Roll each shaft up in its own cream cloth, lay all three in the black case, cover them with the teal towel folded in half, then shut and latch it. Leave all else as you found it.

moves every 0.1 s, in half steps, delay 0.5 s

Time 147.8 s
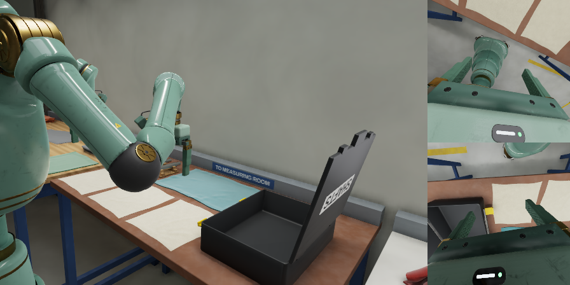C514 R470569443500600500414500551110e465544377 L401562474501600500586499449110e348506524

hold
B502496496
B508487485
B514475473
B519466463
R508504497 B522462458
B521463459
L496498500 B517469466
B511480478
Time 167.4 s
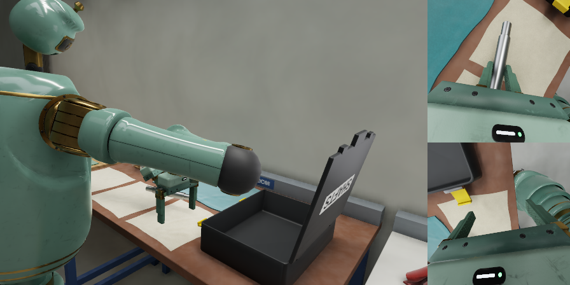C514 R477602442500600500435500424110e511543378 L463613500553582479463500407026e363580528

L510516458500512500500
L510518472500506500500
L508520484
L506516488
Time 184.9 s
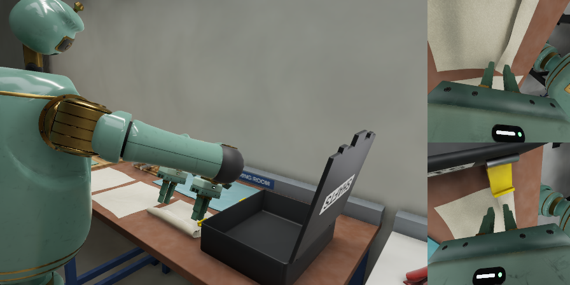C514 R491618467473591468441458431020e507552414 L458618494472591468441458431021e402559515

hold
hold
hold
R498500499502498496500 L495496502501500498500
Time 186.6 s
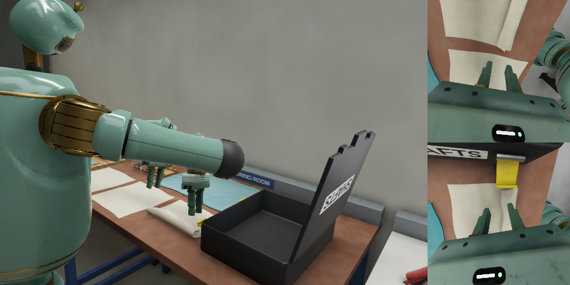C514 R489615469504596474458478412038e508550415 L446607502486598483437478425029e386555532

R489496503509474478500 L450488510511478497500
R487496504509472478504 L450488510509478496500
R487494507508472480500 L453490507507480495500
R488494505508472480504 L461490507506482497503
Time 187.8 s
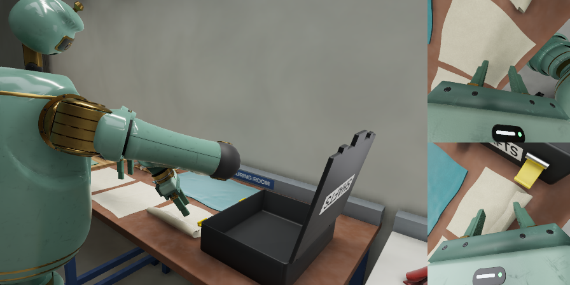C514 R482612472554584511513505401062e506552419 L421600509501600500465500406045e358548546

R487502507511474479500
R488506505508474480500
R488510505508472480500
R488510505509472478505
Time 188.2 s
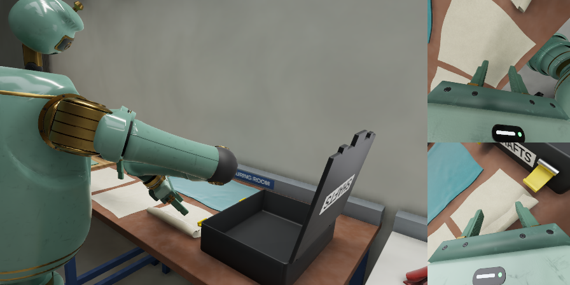C514 R479611473562573528533508406070e504556419 L421600508501600500465500406045e358548546

R488512505509474478500
R487512504508474480500
R488510505509476482500
R491508504507478486500e496508498
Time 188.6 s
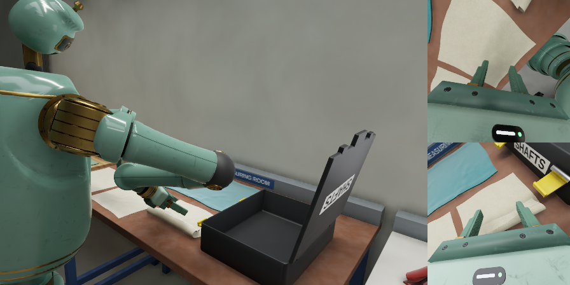C514 R476612475565561546553507415073e503559419 L421600508501600500465500406045e358548546

R492506503506484489500e500512491
R496506500504490493503
R497502501
hold
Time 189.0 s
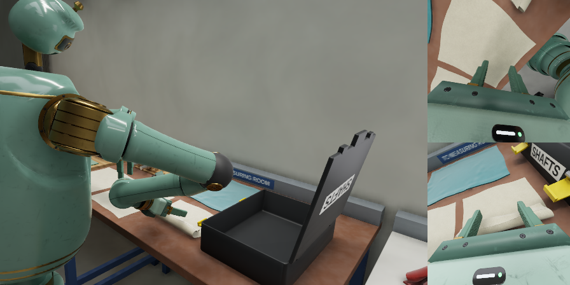C514 R473614476563548562569503427078e502560421 L421600508501600500465500406045e358548546

hold
hold
hold
hold
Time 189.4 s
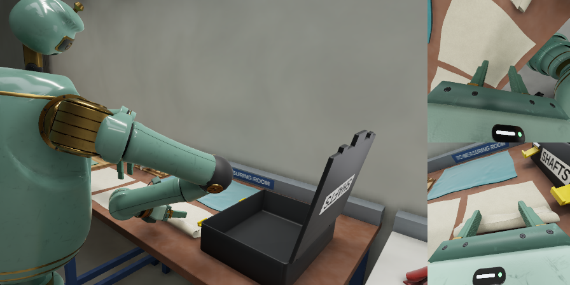C514 R472616477559541570576500435081e502561420 L421600508501600500465500406045e358548546

hold
R499500497
R499502497
hold
R498502499
R498502499
R498502499
hold
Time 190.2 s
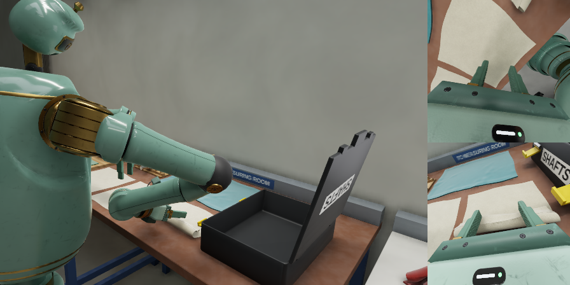C514 R472616477559541570576501435081e502561420 L421600508501600500465500406045e358548546

R499502497
hold
hold
R498500499
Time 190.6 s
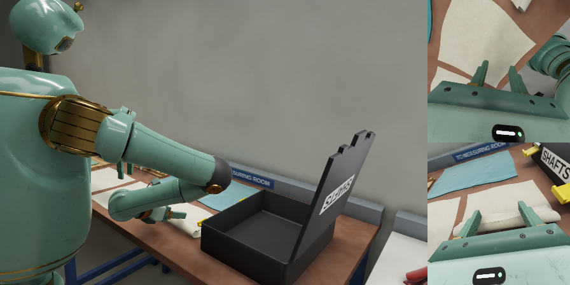C514 R472616477559541570576501435081e501562420 L421600508501600500465500406045e358548546

hold
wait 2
R500500500
R498502499e498506495
R498504499e499512488
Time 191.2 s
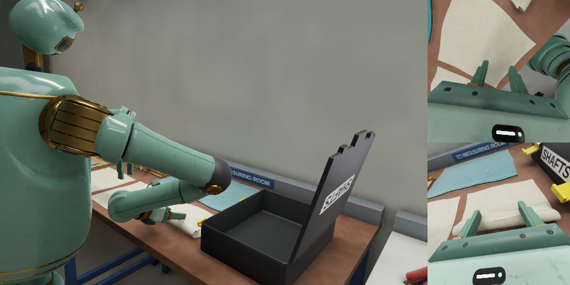C514 R472617476559541570576501435081e501562420 L421600508501600500465500406045e358548546

R497506496e498512486
Re498510490
R497504496
R499506497500500500497
R500500500500500500496
hold
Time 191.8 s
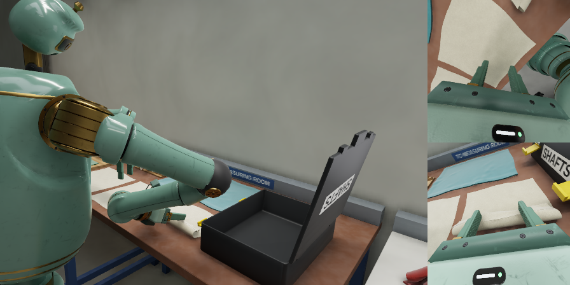C514 R471618476559541569576501435081e501564419 L421600508501600500465500406045e358548546

hold
hold
hold
hold
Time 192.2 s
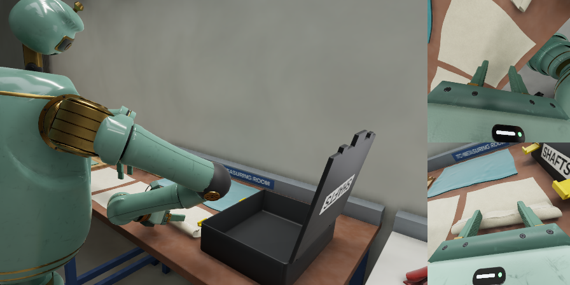C514 R471618476559540570576501435077e501565418 L421600508501600500465500406045e358548546

R500500500498500499503
R502500501
R503502504
R507504508
R511506510
R511506513
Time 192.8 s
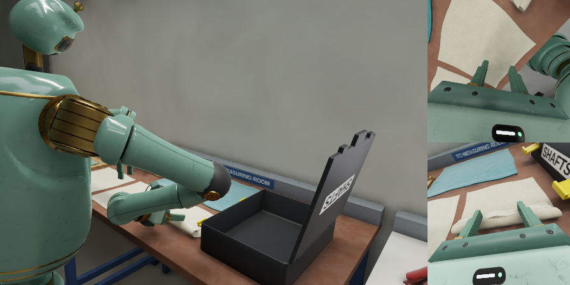C514 R471618476559540570576501435077e501565418 L421600508501600500465500406045e358548546

R511506513
R511506513
R510506512
R510504512
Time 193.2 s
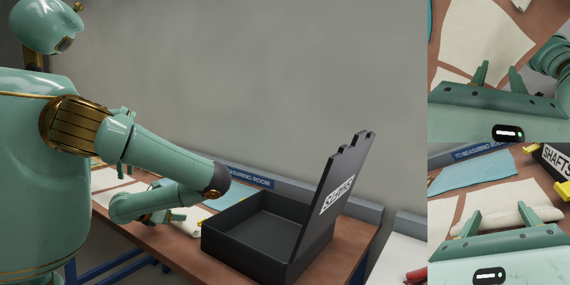C514 R472619477560540569576500435080e501564418 L421600508501600500465500406045e358548546

R511504514
R511506514
R511506513
R511506510
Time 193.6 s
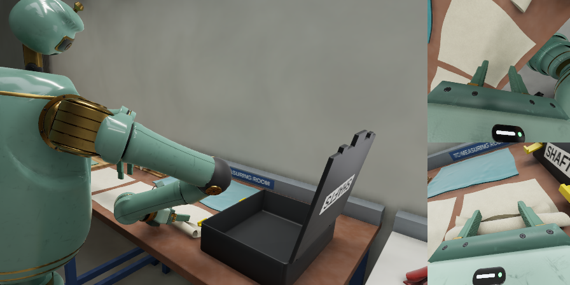C514 R475620480560540569576500435080e501562420 L421600508501600500465500406045e358548546

R507504508
hold
hold
hold
